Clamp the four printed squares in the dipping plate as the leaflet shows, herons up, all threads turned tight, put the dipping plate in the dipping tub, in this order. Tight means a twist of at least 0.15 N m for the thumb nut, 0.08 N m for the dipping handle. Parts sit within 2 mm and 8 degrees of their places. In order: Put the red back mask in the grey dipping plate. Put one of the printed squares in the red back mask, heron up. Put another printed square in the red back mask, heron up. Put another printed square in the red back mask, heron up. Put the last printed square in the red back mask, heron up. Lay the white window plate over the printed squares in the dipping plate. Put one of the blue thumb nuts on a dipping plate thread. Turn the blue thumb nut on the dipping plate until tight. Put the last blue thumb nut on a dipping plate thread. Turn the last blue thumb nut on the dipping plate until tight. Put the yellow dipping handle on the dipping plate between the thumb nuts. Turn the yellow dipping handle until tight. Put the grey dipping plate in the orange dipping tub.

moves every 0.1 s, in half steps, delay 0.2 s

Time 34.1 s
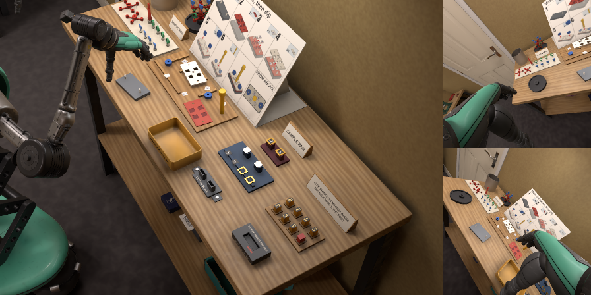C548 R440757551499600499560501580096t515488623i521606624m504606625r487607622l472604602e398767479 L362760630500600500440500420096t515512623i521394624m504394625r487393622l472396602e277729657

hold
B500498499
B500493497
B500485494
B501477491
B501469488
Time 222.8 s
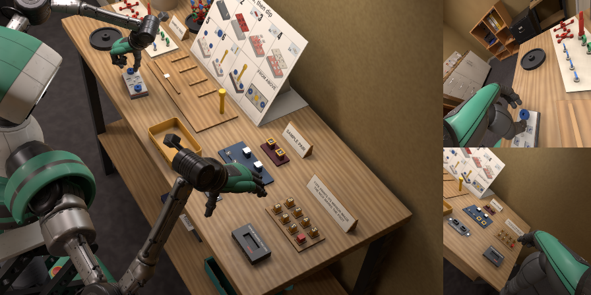C548 R509757441499600500580501560096t515488623i521606624m504606625r487607622l472604602e449767384 L432807612500600500590500456032t515476624i524430626m506430626r490460566l479461560e373742599

hold
L502502499t500495500i500505500m500506500
L502504499
L499506498t500495500i500506500m500506500
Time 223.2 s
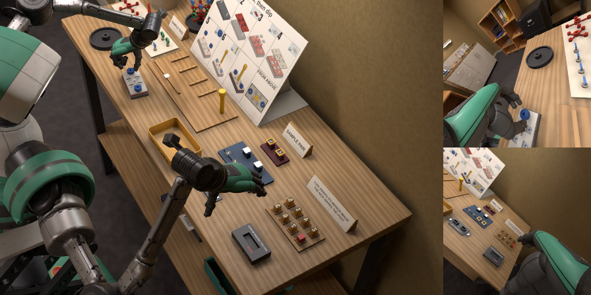C548 R508757441499600500580501560096t515488623i521606624m504606625r487607622l472604602e449767384 L432807612500600500592500462032t515476624i524430626m506430626r490460566l479461560e374742599

Lt500496500i500506500m500506500
L498504501t500496500
L500504500
L500506500t500498499i500503499m500502499
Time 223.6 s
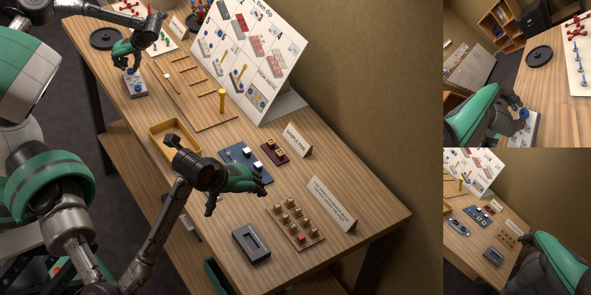C548 R509757441499600500580501560096t515488623i521606624m504606625r487607622l472604602e449767384 L432808612500600500592500462018t515470624i524437626m506437626r490460566l479461560e374742599

L500510500t500492498i499505499m500505498r500499498l500500498
L500514500t499500500i500501500m500500499r500499500l500501500
L499514498t500495499i500503499m500502499r500500499l500500499
L498516501498526501500t501490497i499505498m500503499r500500497l501499498
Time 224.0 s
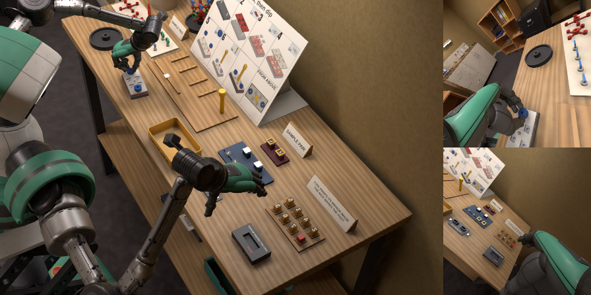C548 R509757441499600500580501560096t515488623i521606624m504606625r487607622l472604602e449767384 L432809612500600500592500462010t515466623i524441625m506442625r490460565l479461559e374743599

L496516502498570501500t501489497l501499497
L496516502498604501500t501491498i499505499m500504499r500500497e443482516
L497516504498618501500t501494498r500500497l500500498e426480517
L495516504496620502500t501495499i499504499m500503499l500500498e410492520
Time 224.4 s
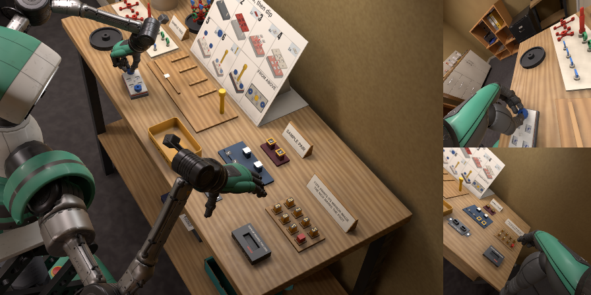C548 R509757441499600500580501560096t515488623i521606624m504606625r487607622l472604602e449767384 L432809612501600500582500443006t515463623i523442625m506443624r490460562l479460557e371742600

L497516504496620502500t500498499i500503499m500501499r500500497l500499498e397522526
L497516504497620504500t500499500i500501500r500499498l500499498e384540526
L497516504499620503500t500501500m500499500e381554519
L496516502498620501500r499499500e384560508
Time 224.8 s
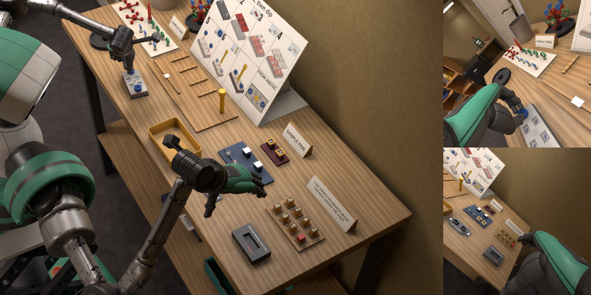C548 R509757441499600500580501560096t515488623i521606624m504606625r487607622l472604602e449767384 L431809613501600500514500401006t516463623i523442625m506444624r490460559l479460554e354740604

L497516504498620501500r499499501l500500501e395558499
L495518503498616501500t500499500e416546491
L495518503498604501500t500497500i499503500m500502500r500499500l501500500e445532491
L495518503499596503500t499496499i499503499r500499498l500500498e471520496
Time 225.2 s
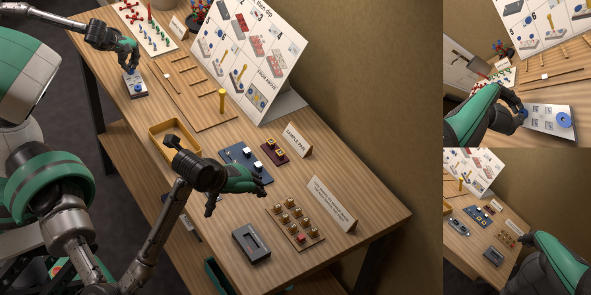C548 R509757441499600500580501560096t515488623i521606624m504606625r487607622l472604602e449767384 L432809613500600499436500423006t516464623i524442625m506443624r490459559l478459553e331750606

L496520502499592503500t499497499
L497520504499592503500t499499500i500502500m500500499
L497520504496594502500t499502501i500501500m500499500r500500501l501500501e527522510
Re500500500 L498520501496600502500r500501502l501500502e544526513
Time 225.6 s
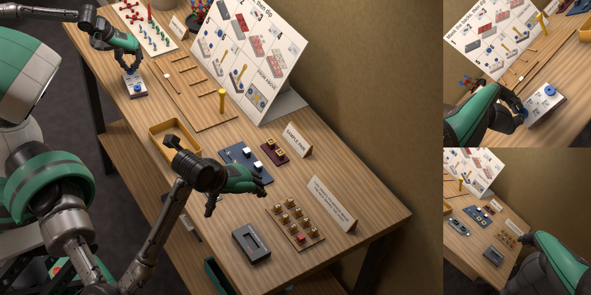C548 R509757441499600500580501560096t515488623i521606624m504606625r487607622l472604602e449767384 L432809613500600500402500482006t516463623i523441625m506444625r490457557l478459552e324755605

L498520501496604502500t499503501r500501503l501501503
L498520501498610501500r500501503
L499522498498616501500r500501503l500501502
L499522498499620503500i500499500m500498500l500500502e616506503
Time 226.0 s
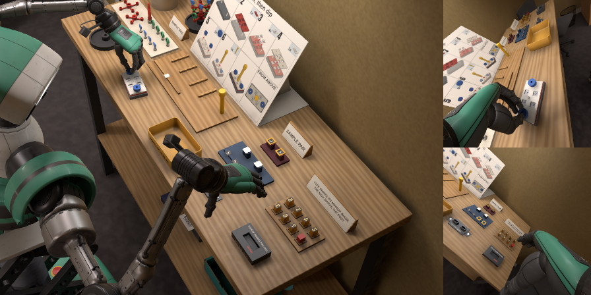C548 R509757441499600500580501560096t515488623i521606624m504606625r487607622l472604602e449767384 L433809613500600500412500548006t516463623i523441625m506443624r490458559l479459554e333758607

L499520498499622503500i500501500m500500501r500500502l500500502e620502492
L499520498498622501500e620500483
L499520498496620502500t501500500i500503500m500503499e611498474
L497520499499620503500i500502500m500502499r500500499l501500499e599498471
